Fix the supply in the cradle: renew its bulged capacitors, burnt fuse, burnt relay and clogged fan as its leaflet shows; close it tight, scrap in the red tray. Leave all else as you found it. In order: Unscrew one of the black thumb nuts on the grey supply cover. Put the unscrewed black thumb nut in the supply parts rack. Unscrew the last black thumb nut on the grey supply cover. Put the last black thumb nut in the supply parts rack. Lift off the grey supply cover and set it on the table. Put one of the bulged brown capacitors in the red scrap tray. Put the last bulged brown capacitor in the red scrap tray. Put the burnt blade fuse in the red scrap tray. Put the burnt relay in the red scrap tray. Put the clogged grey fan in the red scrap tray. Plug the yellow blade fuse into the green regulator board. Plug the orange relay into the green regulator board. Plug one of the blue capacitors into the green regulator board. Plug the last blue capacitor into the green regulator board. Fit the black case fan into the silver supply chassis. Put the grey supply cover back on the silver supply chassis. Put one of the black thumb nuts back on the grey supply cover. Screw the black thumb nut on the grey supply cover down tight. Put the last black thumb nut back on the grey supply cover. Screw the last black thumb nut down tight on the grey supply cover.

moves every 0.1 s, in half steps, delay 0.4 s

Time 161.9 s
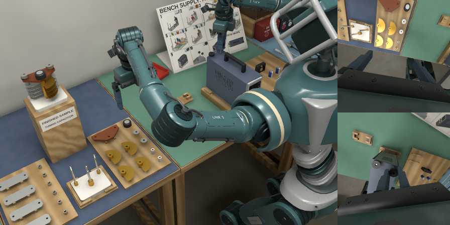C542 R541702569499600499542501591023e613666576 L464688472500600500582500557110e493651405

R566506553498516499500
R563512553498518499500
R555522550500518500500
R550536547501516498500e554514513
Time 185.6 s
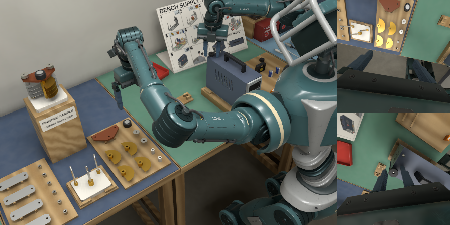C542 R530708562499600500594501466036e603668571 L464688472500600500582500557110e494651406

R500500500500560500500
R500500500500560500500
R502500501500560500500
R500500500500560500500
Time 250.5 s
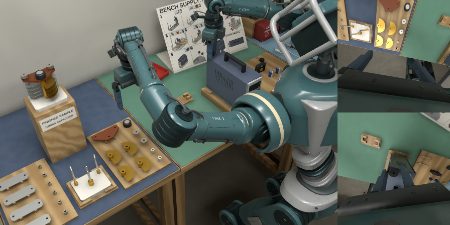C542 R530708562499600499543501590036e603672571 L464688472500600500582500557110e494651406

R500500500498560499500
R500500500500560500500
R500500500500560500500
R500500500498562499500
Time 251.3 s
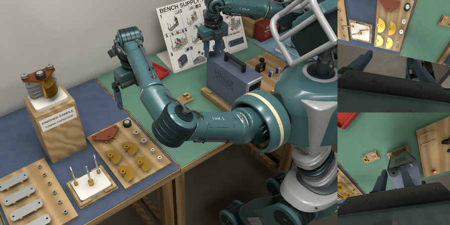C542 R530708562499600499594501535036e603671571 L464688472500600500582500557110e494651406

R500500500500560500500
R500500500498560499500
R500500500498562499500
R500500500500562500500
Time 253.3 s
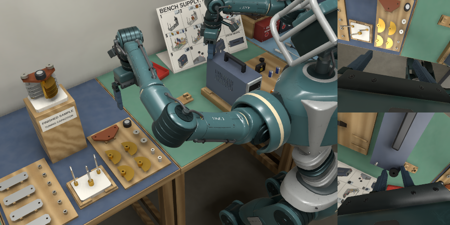C542 R530708562499600499462499407036e604666570 L464688472500600500582500557110e494651406

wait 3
R501500498500500500497
hold
R500500500500500500497
hold
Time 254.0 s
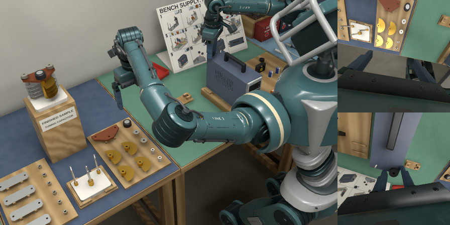C542 R530708562499600499457499410036e604666570 L464688472500600500582500557110e494651406

R500500500500500500497
hold
R500500500500500500497
hold
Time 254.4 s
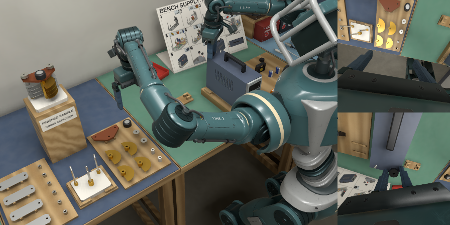C542 R530708562499600500457499410030e604666570 L464688472500600500582500557110e494651406

R500500500500500500497
hold
R498500499500500500497
hold
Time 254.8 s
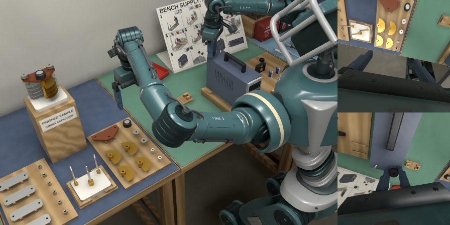C542 R530708562499600500457499410023e604666570 L464688472500600500582500557110e494651406

R498500499500500500497
hold
R500500500
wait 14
R500500500500492500500
R500500500500480500500
R500500500500472500500
R500500500500470500500
R500500500500470500500
R500500500500470500500
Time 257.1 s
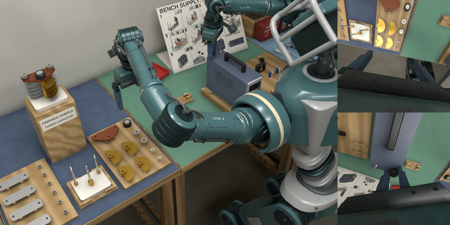C542 R530708562499600499461499408023e604666570 L464688472500600500582500557110e494651406

R500500500500470500500
R500500500500470500500
R500500500500470500500
R500500500500470500500
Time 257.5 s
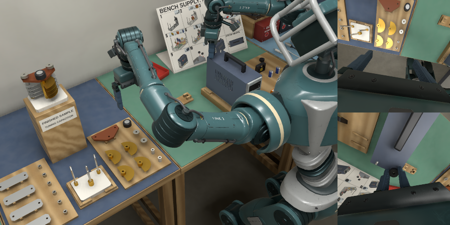C542 R530708562499600499483499401023e604667570 L464688472500600500582500557110e494651406

R500500500499470502500
R500500500499470502500
R500500500502470501500
R500500500502470501500
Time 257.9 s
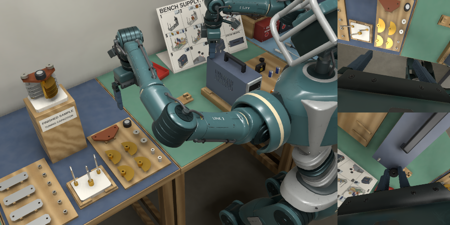C542 R530708562500600499506499400023e604668570 L464688472500600500582500557110e494651406

R500500500500470500500
R500500500500470500500
R500500500500470500500
R500500500500470500500
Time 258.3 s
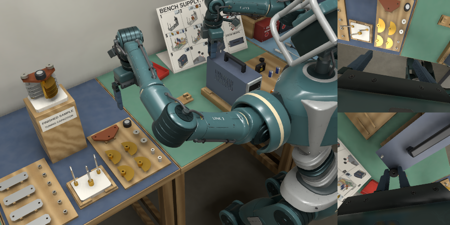C542 R530708562499600499529500404023e604668571 L464688472500600500582500557110e494651406

R500500500500476500500
hold
hold
hold
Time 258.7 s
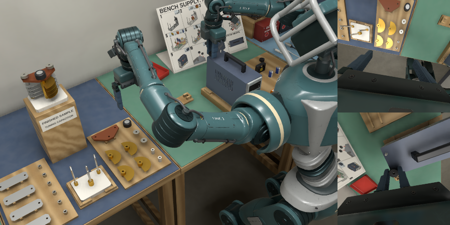C542 R530708562499600499550500414023e604669571 L464688472500600500582500557110e494651406

R500500500500484500500
R500500500500454500500
R500500500502434501500
R500500500502428501500
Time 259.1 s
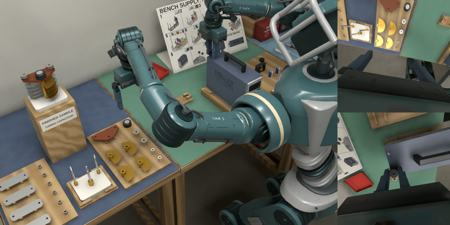C542 R530708562499600499557500418023e604669571 L464688472500600500582500557110e494651406

R500500500500426500500
R498500499500426500500
R498500499502426501500
R500500500501426503500
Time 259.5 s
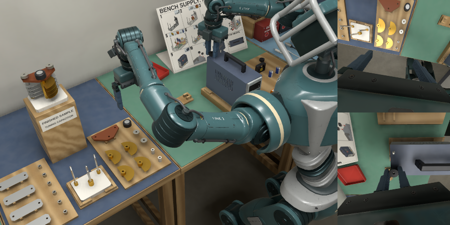C542 R530708562499600499583500444023e603670571 L464688472500600500582500557110e494651406

R500498500499428502500
R500498500500428500500
R500498500500428500500
R500498500502426501500
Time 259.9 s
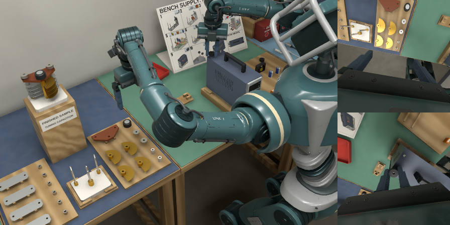C542 R530708562499600500600501497023e603671571 L464688472500600500582500557110e494651406

R500498500502426501500
R500500500500428500500
R500500500500428500500
R500500500502444501500
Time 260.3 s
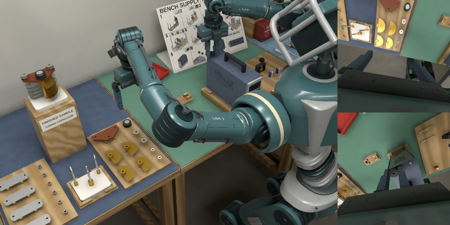C542 R530708562499600499587501550023e603672571 L464688472500600500582500557110e494651406

R500500500500472500500
hold
R500500500500500500500
hold
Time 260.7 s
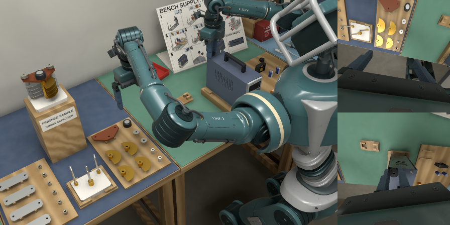C542 R530708562499600499549501587023e602673571 L464688472500600500582500557110e494651406

R500500500500500500500
hold
R500498500e501490498
hold
R500500500
hold
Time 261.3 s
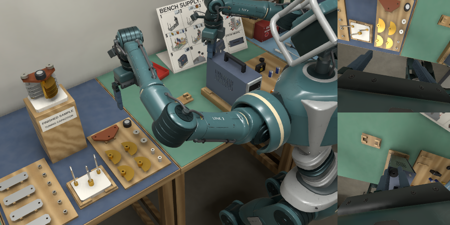C542 R530708562499600499542501591023e602673571 L464688472500600500582500557110e494651406

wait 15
R500500500500500500513
hold
hold
hold
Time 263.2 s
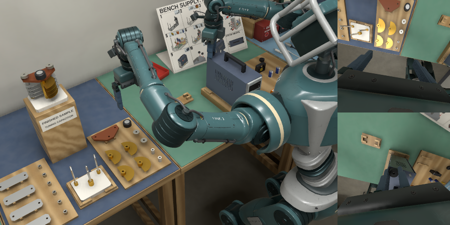C542 R530708562499600499542501591023e603672571 L464688472500600500582500557110e494651406

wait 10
R500500500500506500500
R500500500500528500500
R500500500500550500500
R500500500500560500500
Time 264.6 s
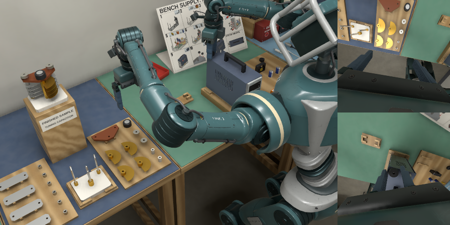C542 R530708562499600499542501591036e603672571 L464688472500600500582500557110e494651406

R500500500498560499500
R501500498498560499500
R501500498500560500500
R500500500500562500500
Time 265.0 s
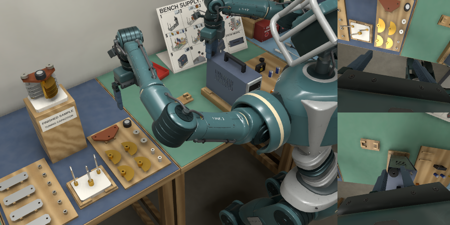C542 R530708562499600499564501576036e603671571 L464688472500600500582500557110e494651406

R500500500498560499500
R500500500498560499500
R500500500500560500500
R499500502500562500500
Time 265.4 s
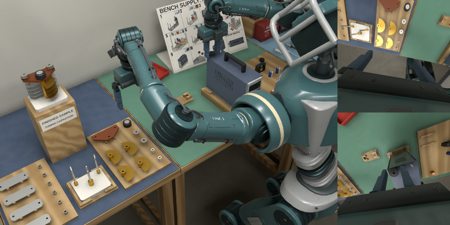C542 R530708562499600499592501539036e603671571 L464688472500600500582500557110e494651406

R502500501500562500500
R500500500498560499500
R500500500498560499500
R500500500500560500500
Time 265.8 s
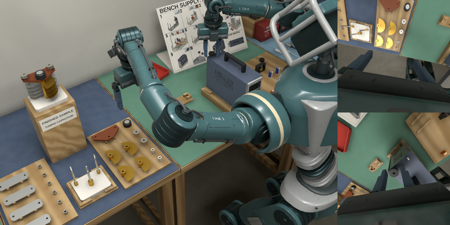C542 R530708562499600499600501494036e603670571 L464688472500600500582500557110e494651406

R500500500500560500500
R501500498500560500500
R500500500500560500500
R500500500498560499500
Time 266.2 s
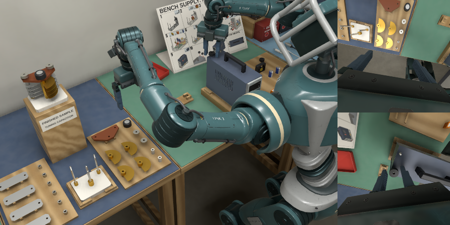C542 R530708562499600499586500450036e604669571 L464688472500600500582500557110e494651406

R500500500498562499500
R498500499500562500500
R498500499500560500500
R500500500498560499500
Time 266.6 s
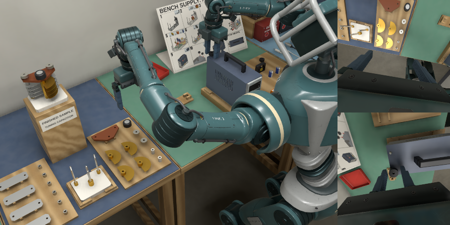C542 R530708562499600499555500416036e604668571 L464688472500600500582500557110e494651406

R499500502498560499500
R500500500500560500500
R500500500501560498500
R500500500499554497500
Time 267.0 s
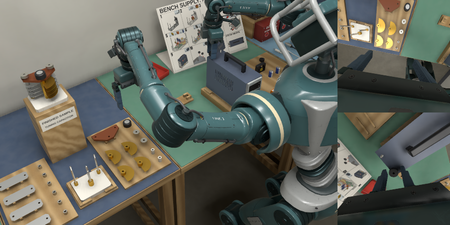C542 R530708562499600499511499401036e604667571 L464688472500600500582500557110e494651406

R500500500500532500500
hold
R500500500500502500500
R501500498
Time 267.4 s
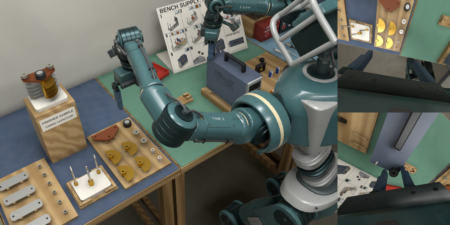C542 R530708562499600499466499406036e604666570 L464688472500600500582500557110e494651406

hold
hold
hold
R500500500500500500497
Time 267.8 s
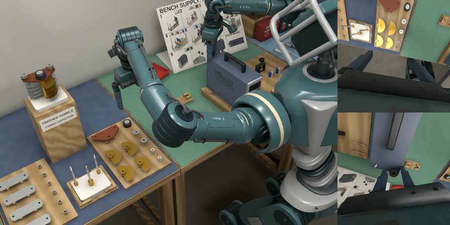C542 R530708562499600499457499410036e604666570 L464688472500600500582500557110e494651406

hold
R500500500500500500497
hold
R500500500500500500497
hold
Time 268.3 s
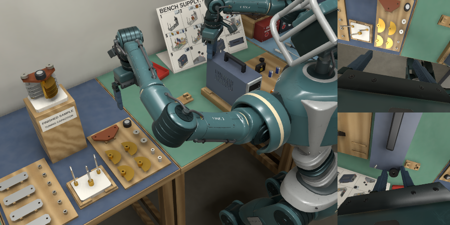C542 R530708562499600499457499410033e604666570 L464688472500600500582500557110e494651406

R500500500500500500497
hold
R500500500500500500497
hold
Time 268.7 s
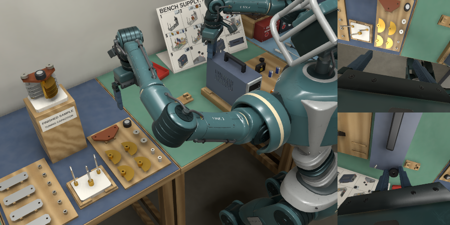C542 R530708562499600499457499410027e604666570 L464688472500600500582500557110e494651406

R500500500500500500497
hold
R500500500500500500497
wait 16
R500500500500492500500
R500500500500462500500
R500500500500434500500
R500500500502424501500
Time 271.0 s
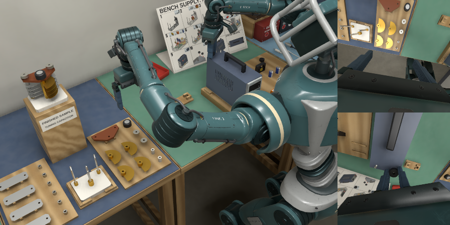C542 R530708562499600499457499410023e604666570 L464688472500600500582500557110e494651406

R500500500501422503500
R500500500500422500500
R500500500500422500500
R500500500500422500500
